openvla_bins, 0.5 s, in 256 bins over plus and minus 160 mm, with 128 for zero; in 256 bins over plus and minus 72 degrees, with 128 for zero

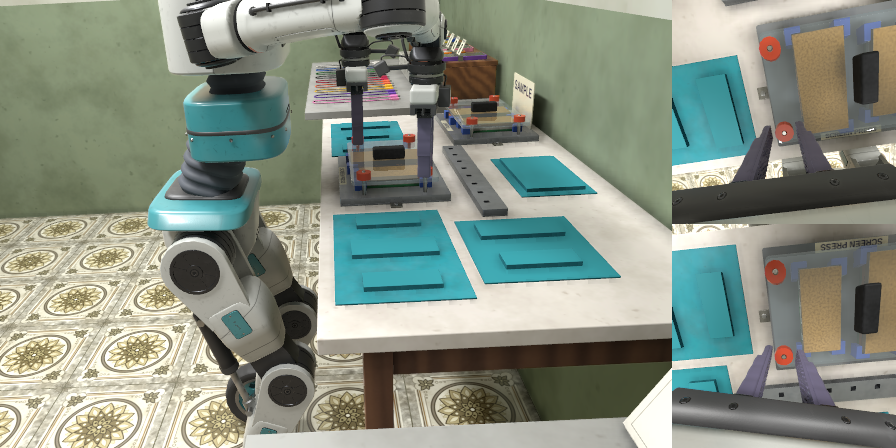R 176 -112 1173, 5 91 40, 22 -40 89, 38. L 51 -206 1405, 4 92 40, 0 40 -92, 39. Base. Camera 437, -5 -92 -40

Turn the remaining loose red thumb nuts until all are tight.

128 128 128 123 34 87 76 128 128 128 123 34 86 77 128 128 128
